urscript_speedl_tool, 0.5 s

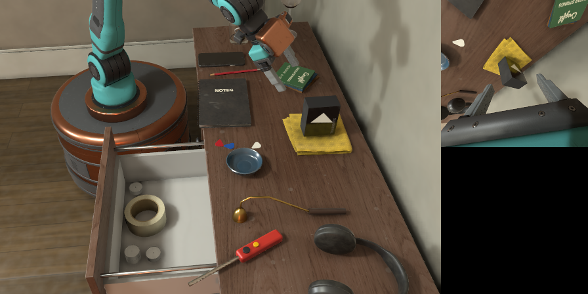R 166 666 958, 55 83 -11, 43 -16 89, 88. Camera 1064, -1 69 72, 100 1 0

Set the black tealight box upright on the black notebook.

speedl(in_tool([-0.006, -0.056, 0.045, -0.27, -0.27, -0.57]), a=5)
rq_move(51)
